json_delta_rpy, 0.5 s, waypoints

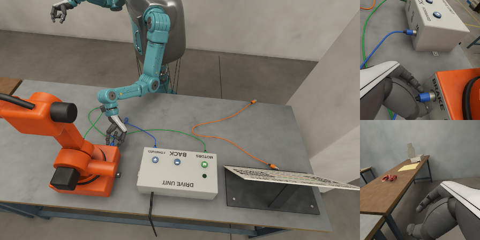R 554 -266 205, 45 68 -58, 84 -55 0, 17, tips 15 25 124, 15 69 126, 7 43 74. L 463 619 54, 65 51 -56, 76 -43 50, 13, tips 15 -28 124, 16 -68 126, 7 -44 65. Base. Camera 406 1131 886, -29 -51 -81, -91 42 6

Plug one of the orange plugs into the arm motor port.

{"right": {"position": {"x": 0.1, "y": 0.1, "z": 0.1}}, "left": {"position": {"x": -16.4, "y": -13.2, "z": 16.0}, "rotation": {"roll": 0.0, "pitch": 0.0, "yaw": -0.5}, "grip": 0.18, "thumb": {"thumb_x": 0.0, "thumb_y": 3.5, "thumb_z": 1.0}, "index": {"index_x": 0.0, "index_y": -1.3, "index_z": 0.0}, "middle": {"middle_x": -1.0, "middle_y": 1.0, "middle_z": 8.4}}, "base": {"forward": -0.3, "left": 0.3, "turn_left": 0.0}}
